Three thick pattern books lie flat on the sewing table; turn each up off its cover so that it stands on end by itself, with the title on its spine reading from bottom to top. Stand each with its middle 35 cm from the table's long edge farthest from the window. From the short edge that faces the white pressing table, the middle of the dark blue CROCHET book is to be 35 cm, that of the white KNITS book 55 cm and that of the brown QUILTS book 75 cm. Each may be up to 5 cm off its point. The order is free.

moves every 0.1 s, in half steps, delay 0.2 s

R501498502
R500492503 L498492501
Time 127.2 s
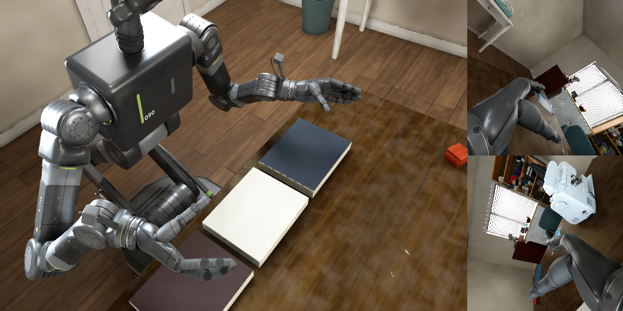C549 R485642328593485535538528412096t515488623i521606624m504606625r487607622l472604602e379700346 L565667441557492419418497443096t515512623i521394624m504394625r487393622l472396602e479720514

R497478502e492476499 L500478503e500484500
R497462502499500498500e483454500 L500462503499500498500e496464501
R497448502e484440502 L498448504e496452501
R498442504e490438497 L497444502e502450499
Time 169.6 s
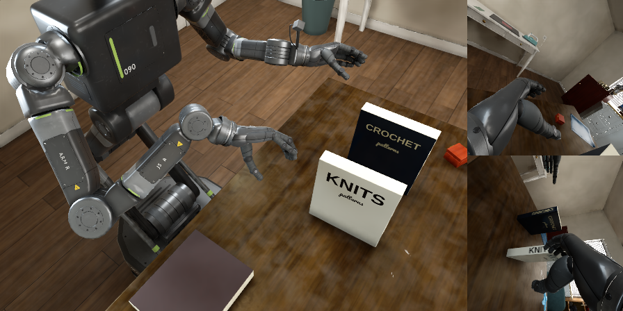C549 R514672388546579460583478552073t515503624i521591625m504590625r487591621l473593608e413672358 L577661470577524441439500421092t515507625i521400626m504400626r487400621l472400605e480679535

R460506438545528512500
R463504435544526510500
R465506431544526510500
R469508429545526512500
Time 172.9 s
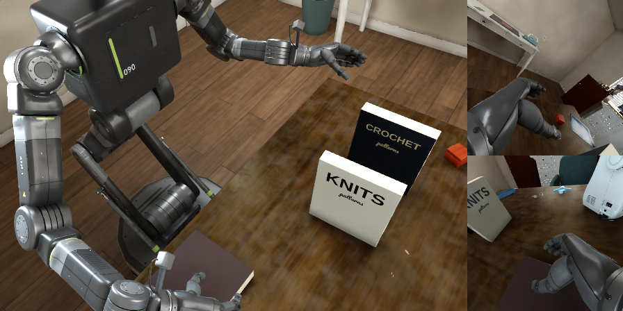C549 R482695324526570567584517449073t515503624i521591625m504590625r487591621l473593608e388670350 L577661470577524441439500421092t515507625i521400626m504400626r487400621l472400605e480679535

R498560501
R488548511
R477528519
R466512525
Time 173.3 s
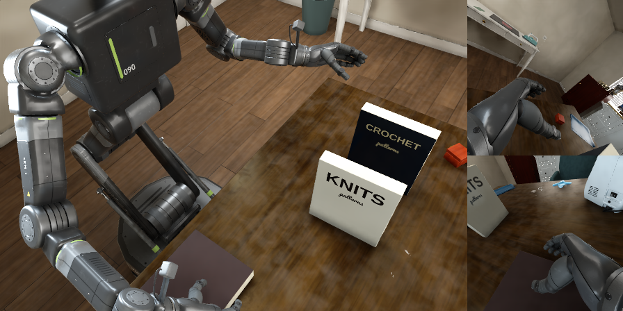C549 R482707324526570567584518449073t515503624i521591625m504590625r487591621l473593608e389672353 L577661470577524441439500421092t515507625i521400626m504400626r487400621l472400605e480679535

R461502528
R452500537
R447500543
R442500546
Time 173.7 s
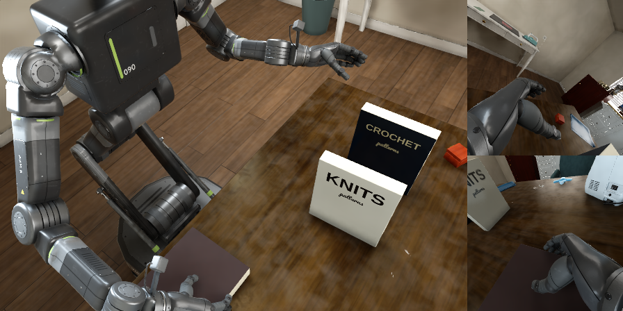C549 R475709329526570566584517449074t515503624i521591625m504592625r487592621l473593608e382674356 L577661470577524441439500421092t515507625i521400626m504400626r487400621l472400605e480679535

R441500545m500498500r500499500l500499500
R449500539
R459500532m500497500l499499500
R472498523r501498501l500499500e472502520
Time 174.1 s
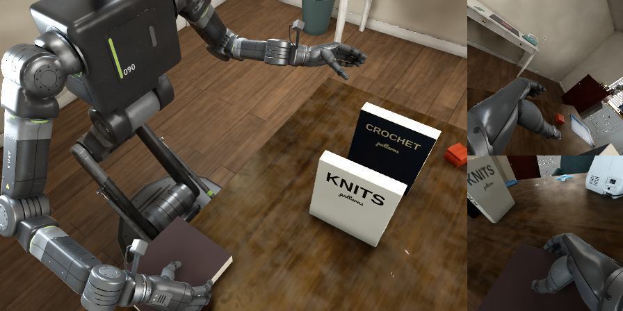C549 R464709338526570566584517449074t515503624i521591625m504592625r487592621l473592608e368675362 L577661470577524441439500421092t515507625i521400626m504400626r487400621l472400605e480679535

R483500514l500501500
R493500507l500501500
Rm500497499r500498500
hold
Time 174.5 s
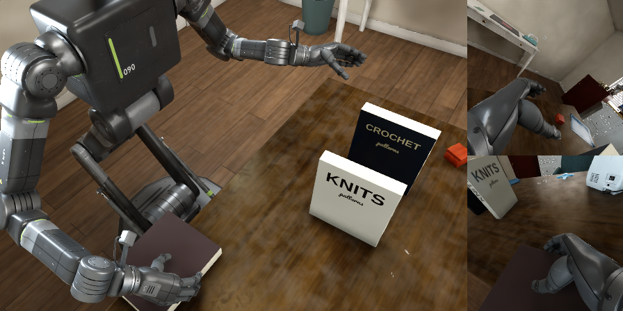C549 R458709342526570566584517449074t515503624i521591625m504592625r488592622l473593608e361676366 L577661470577524441439500421092t515507625i521400626m504400626r487400621l472400605e480679535

Rm500497500l500499501
hold
R497484500496500495500t500503500i500499500m500499500r499500500l500497501
R494458499489502488500t501514500i500493500m500497500r500499500l500499501
R482438503479506478500t502530498i500484500m500493500r500497500l500498501
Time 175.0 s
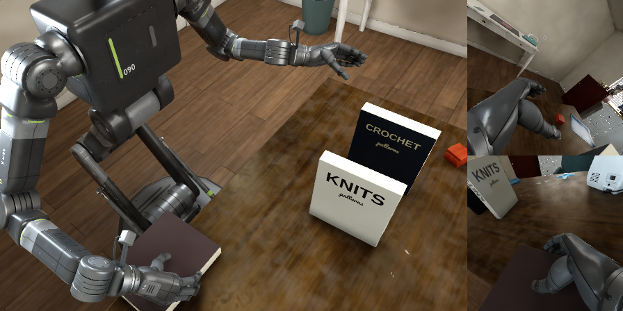C549 R458709342526570567584517449073t515503624i521591625m504591625r488591622l473592608e361675366 L577661470577524441439500421092t515507625i521400626m504400626r487400621l472400605e480679535

R463432510469508468500t502532495i500482499m500490499
R440442519465510461500t499492500i500502500m500498500r500496500l500498500
R424458525464510460500l500499500
R415474526464510460500
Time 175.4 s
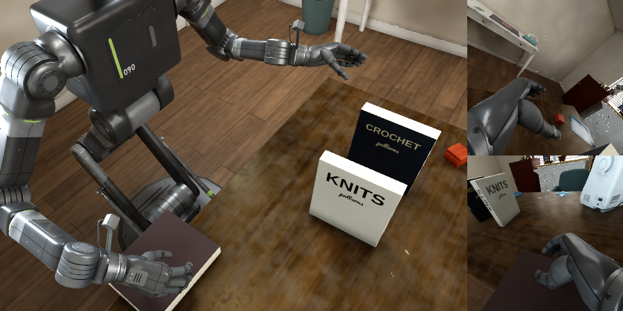C549 R455699342538574556584498446037t517528623i521577625m504584625r488588622l473589609e352674372 L577661470577524441439500421092t515507625i521400626m504400626r487400621l472400605e480679535

R412486524464510460500e465506656
R413496523464510460500e496512656
R415504522464510460500e518510645
R418512522461510459500e522502620
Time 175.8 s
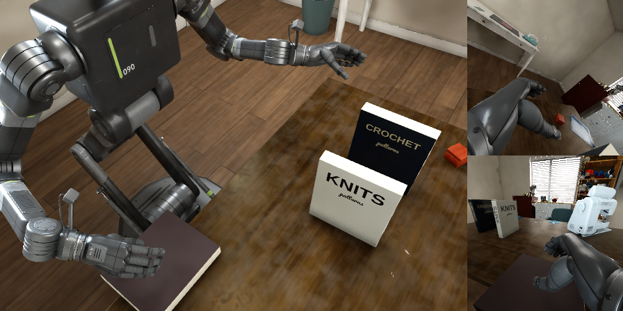C549 R439692347562571533574461445061t515509624i521585625m504585625r488586622l473588609e339675399 L577661470577524441439500421092t515507625i521400626m504400626r487400621l472400605e480679535

R421518520461510459500e521498588
R421526517462510458500e530504565
R427532515464510460500
R436542514464510460500
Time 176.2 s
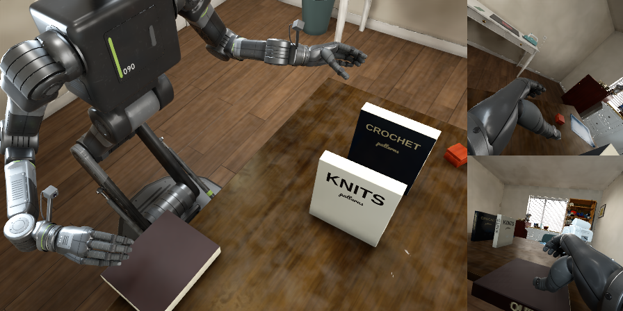C549 R423693351582557511555429456062t515508624i521585625m504585625r488586622l473588609e343675424 L577661470577524441439500421092t515507625i521400626m504400626r487400621l472400605e480679534

R448554513461510459500
R464566508461508459500
R484582502464508460500
R502582496467508465500
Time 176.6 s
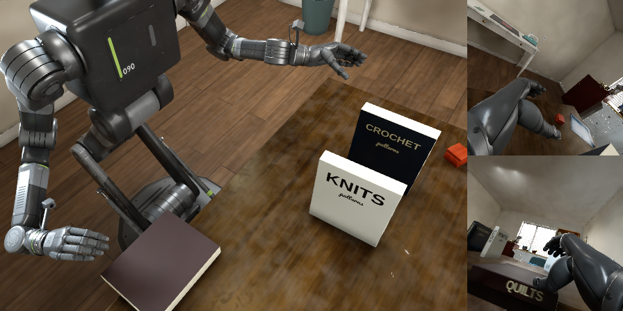C549 R409700353594532492529408475062t515508624i521585625m504585625r488586622l473588609e353680430 L577661470577524441439500421092t515507625i521400626m504400626r487400621l472400605e480679534

R515566489473506470500
R517540490482504481500
R511518492
hold
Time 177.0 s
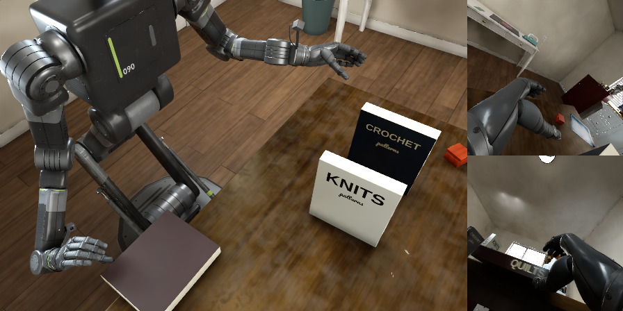C549 R408714353598504482504400496062t515508624i521585625m504585625r488586622l473588609e366688416 L577661470577524441439500421092t515507625i521400626m504400626r487400621l472400605e480679534

hold
R502498499500500500500
R506500498t500504500i500497500m500498500r500498500l500497500
R524500495t500507500i500495500m500495500r500495500l500495500
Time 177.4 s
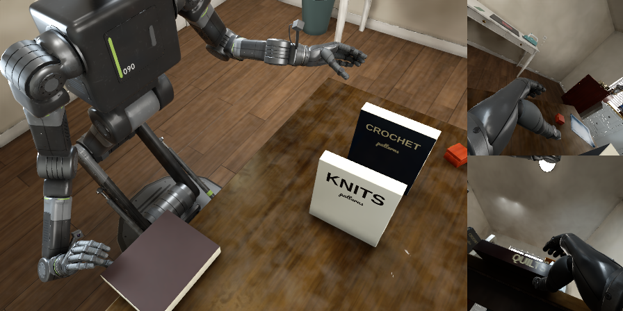C549 R409716352598500481500400500062t515508624i521585625m504585625r488586622l473588609e368689411 L577661470577524441439500421092t515507625i521400626m504400626r487400621l472400605e480679535

R545500490i500495500l500495500
R557498486t500505500i500495500m500495500r500495500l499495500
R558500488t500504500i500495500m500495500r500495500l499495500e521506495
R545500490i500495500m500495500r500495500l500495500
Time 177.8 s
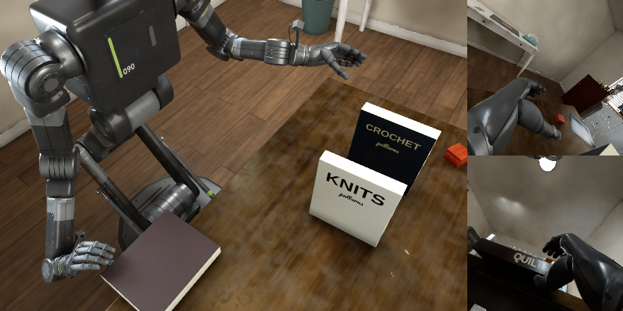C549 R413716351598500481500400500052t515514624i521581625m504581625r488582622l473583609e370690411 L577661470577524441439500421092t515507625i521400626m504400626r487400621l472400605e480679534

R531500492t500503500i500495500m500495500r500495500l500495500
R516498496t500503500i500495500m500495500r500495500l500495500
Rt500503500i500495500m500495500r500494500l500495500
Rt500499500i500495500m500495500r500494500l500495500
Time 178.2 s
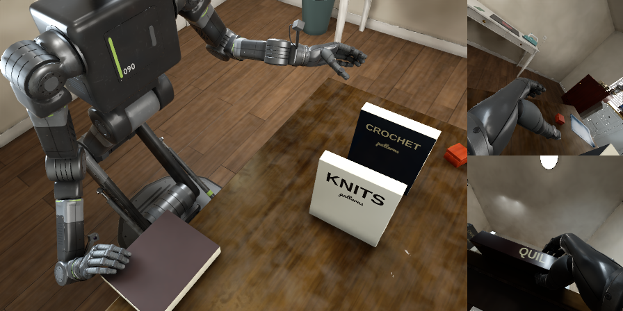C549 R423716349598500481500400500043t515518624i521575625m504575625r488576622l473577609e374691410 L577661470577524441439500421092t515507625i521400626m504400626r487400621l472400605e480679534

Ri500495500m500495500r500494500l500495500
Ri500495500m500495500r500494500l500495500
Ri500495500m500495500r500494500l500495500
Ri500495500m500495500r500494500l500495500
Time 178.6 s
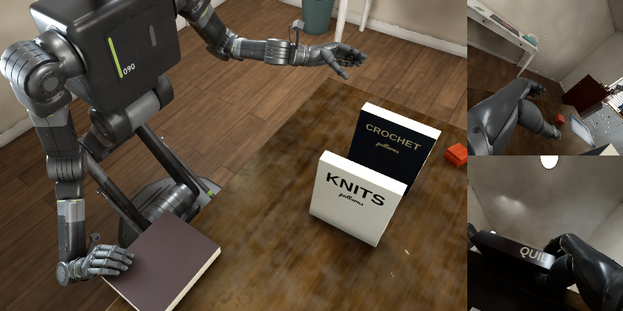C549 R423716349598500481500400500037t515518624i521569625m504569625r488569622l473571609e374691411 L577661470577524441439500421092t515507625i521400626m504400626r487400621l472400605e480679534

Ri500495500m500495500r500497500l500495500
Rt501507499i500497499m500499499r500498499l500495500
Rt502525495i500489496m500495498r500495498
Rt504540487i499481492m500491496r500493498
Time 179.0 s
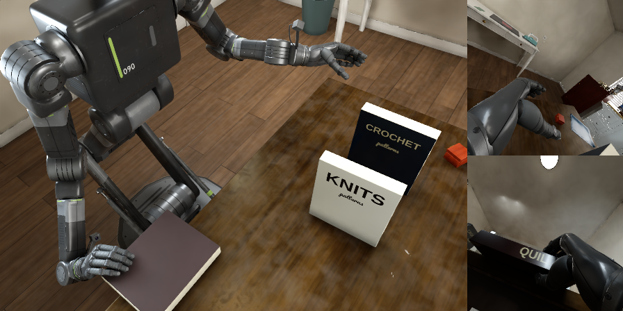C549 R423716349598500481500400500032t515517624i521564626m504564626r488564622l473565609e374691411 L577661470577524441439500421092t515507625i521400626m504400626r487400621l472400605e480679534

R502498499498500501500t505545482i499477490m501488495r501493497l501497499
R502492499495500504500r501492497l501496499
R503480500490500507500t505545481i499476490m501487495
R504466502485500511500r500494498l500498500
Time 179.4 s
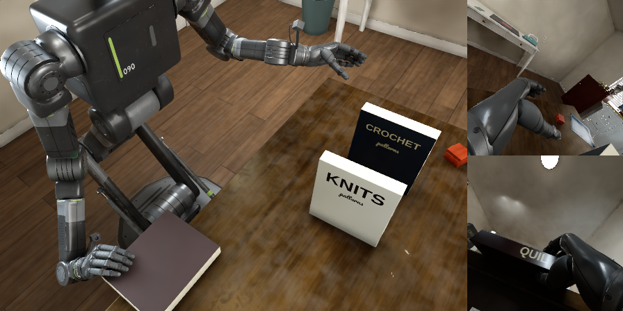C549 R423716349598500481501400501028t515520624i521563625m504563625r487563622l472563609e374691411 L577661470577524441439500421092t515507625i521400626m504400626r487400621l472400605e480679534

R506456505479500515500t503546480
R510444510474500519500
R514440512471500521500t501545480i498474489l500498500
R521440515469500522500e471488535
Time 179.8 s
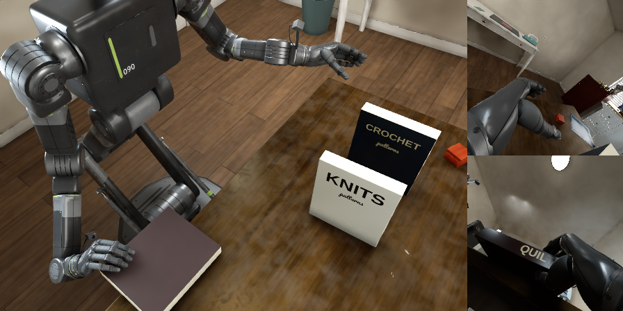C549 R424711350598507481509401511027t518521624i522563625m505562625r487561621l473561609e371690415 L577661470577524441439500421092t515507625i521400626m504400626r487400621l472400605e480679534

R529444516469500522500e460484526
R536446516468500521500t500545481l501497499e447480516
R546448516468500521500e444476504
R555450515471498521500e441476493
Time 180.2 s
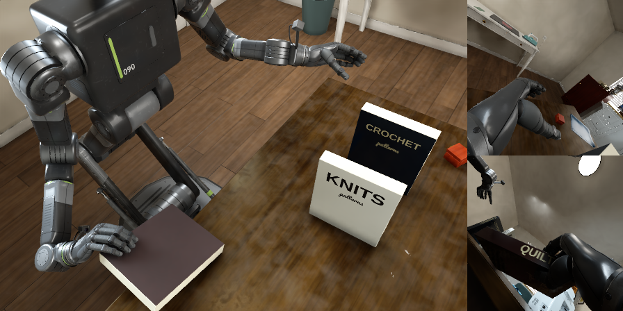C549 R428700353596519478525408531027t518521624i522563625m505562625r487561621l473560609e365687423 L577661470577524441439500421092t515507625i521400626m504400626r487400621l472400605e480679534

R563452516471498521500e444478481
R571456513469500522500t499546480l501499500e447480464
R578458513468500521500e459486453
R586462510468500521500e483496446
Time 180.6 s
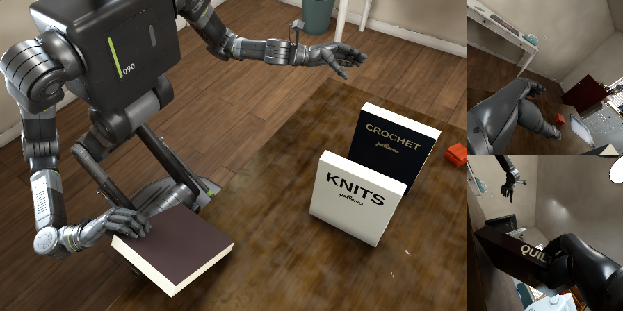C549 R438691356592530474539422549027t518521624i522563625m505562625r487561621l473559609e353682421 L577661470577524441439500421092t515507625i521400626m504400626r487400621l472400605e480679534

R592466508469500522500
R597470504469500522500t498545480r501495499l501498499
R597474504471500521500
R598478506469500522500
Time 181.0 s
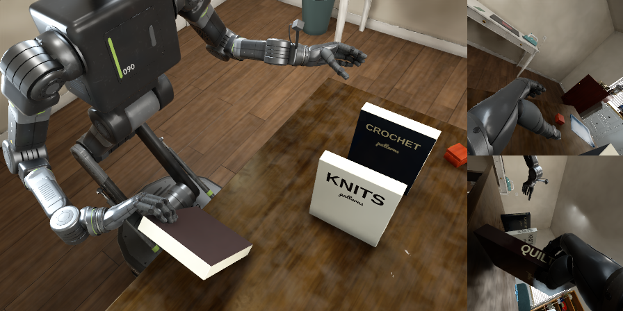C549 R455684359587537467550442564027t518521624i522563625m505562625r487561621l473560609e349681410 L577661470577524441439500421092t515507625i521400626m504400626r487400621l472400605e480679534

R598480506469500522500e566522428
R597484504469502522500e592530446
R598488503472502523500t497545480r501494498l501499500e611530462
R600492502470502524500e621526470
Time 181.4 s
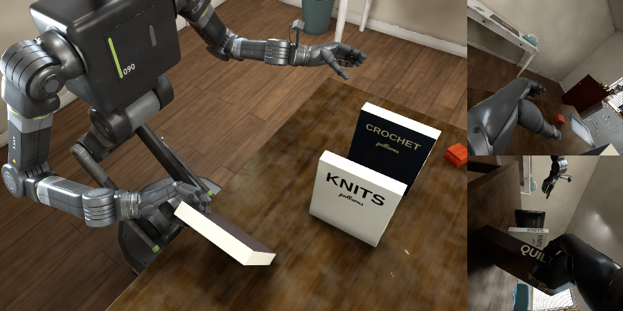C549 R475680360581542459556465575027t518521624i522563625m505562625r488561622l473559609e357684394 L577661470577524441439500421092t515507625i521400626m504400626r487400621l472400605e480679534

R598494499470500524500e623516473
R592498491470500524500e615506471
R587500477474500519500e603494468
R580500457485500511500e586486462
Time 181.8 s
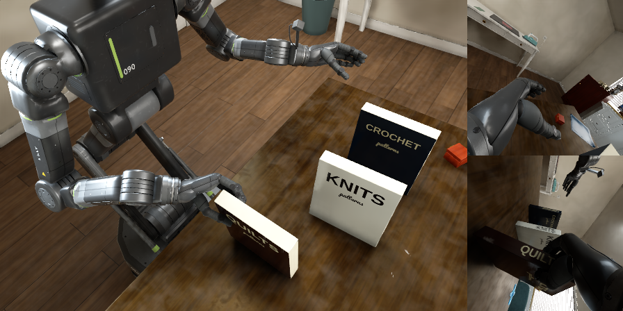C549 R494678361573545449561491579027t517520624i522563625m505563625r488561622l474560609e381690387 L577661470577524441439500421092t515507625i521400626m504400626r487400621l472400605e480679535

R571498449e567480452
R561496448e546474440
R550498457t497545480i498475489r500494498e535474450
R539498465
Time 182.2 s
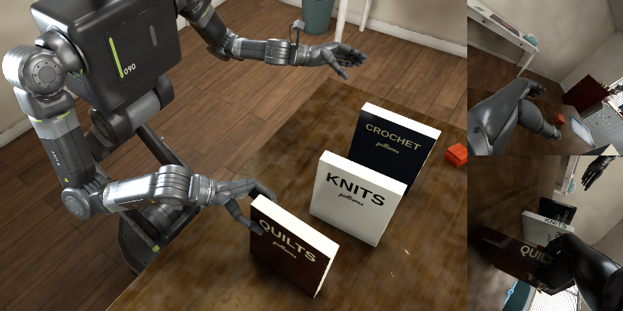C549 R511679354569545444561506579027t517520624i522563625m505563625r488562622l474561609e399687380 L577661470577524441439500421092t515507625i521400626m504400626r487400621l472400605e480679535

R528498477
R519496486
R510496490
R504496495
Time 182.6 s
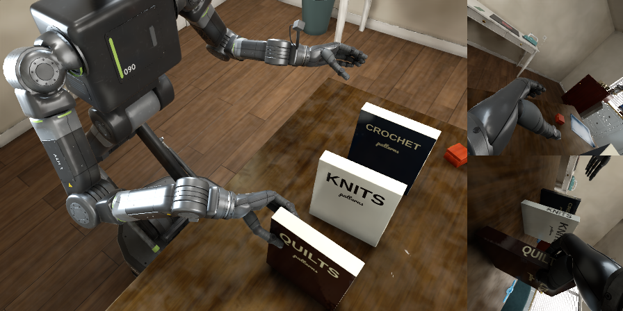C549 R520679347569546444561506579027t514521624i516563625m504563625r487562622l473561609e405683372 L577661470577524441439500421092t515507625i521400626m504400626r487400621l472400605e480679535

hold
hold
Ri503474489l500498499
hold
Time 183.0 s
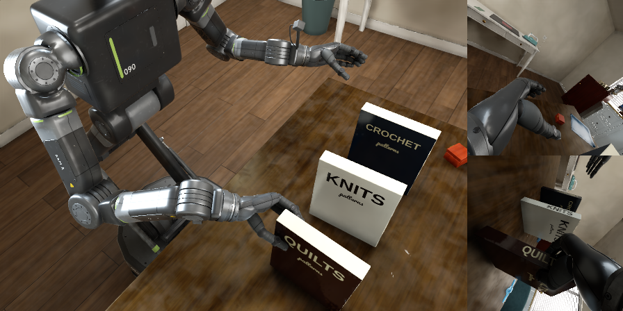C549 R521679345569546444561506579027t514521624i516563625m504563625r487562622l473561609e407682372 L577661470577524441439500421092t515507625i521400626m504400626r487400621l472400605e480679535

hold
R496496498i494478491l498498500
Rt501548480i492481492
hold
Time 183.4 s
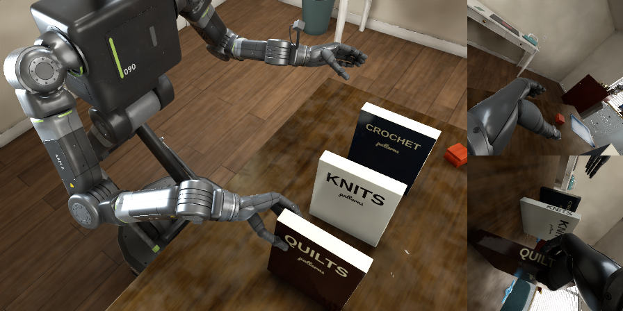C549 R521678346569545444561505579028t513518624i528560625m505562625r488562622l474561609e407682372 L577661470577524441439500421092t515507625i521400626m504400626r487400621l472400605e480679535

Rt502547480i494479490l499496499
hold
R500496500t501540486i497481492m500491496r501495499l501497499
R498498501t500516497i500492498m500496499r500498500l501500500
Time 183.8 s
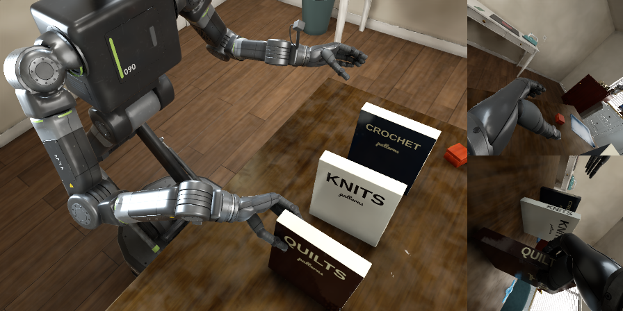C549 R521679345569546444561505579028t513519624i522562625m504562625r487562622l472561609e407682371 L577661470577524441439500421092t515507625i521400626m504400626r487400621l472400605e480679535

R498500501t500499500i501500500m500501500r500501500l500501500
Rt500499500i501501500r500502500l500502500
R499502498t499499500i501502500m500502500r500503500l500503500
Rt499499500i501502500m500502500r500503500l500504500
